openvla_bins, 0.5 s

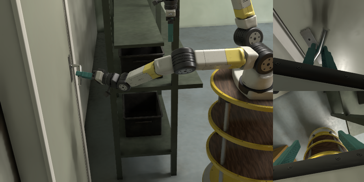R 179 -291 1781, 4 89 46, 9 -46 88, 110. L -304 -89 1805, -95 -17 27, -23 -22 -95, 19. Camera 1728, -4 -89 -46

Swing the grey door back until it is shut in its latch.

128 128 129 128 128 128 255 131 124 114 52 134 126 0
